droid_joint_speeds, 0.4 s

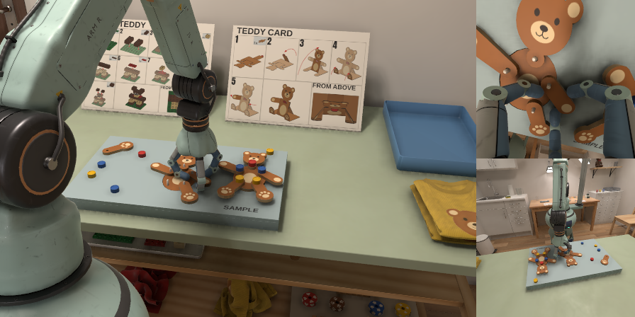R joints 18 40 109 7 24 77, 427 -147 32, 0 1 -100, -19 -98 -1, 40, tips 0 -28 132, 24 13 132, -25 13 132. Torso joints 275. Base. Camera -500 -330 657, 86 8 -51, 10 -99 1

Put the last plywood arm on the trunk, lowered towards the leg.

[0.00, -0.05, 0.02, -0.01, 0.04, 0.01, 0.68, 0.000, 0.000, 0.000, 0.003, 0.002, 0.002, 0.000, 0.000, 0.000, 0.000, 0.000, 0.000, 0.000]
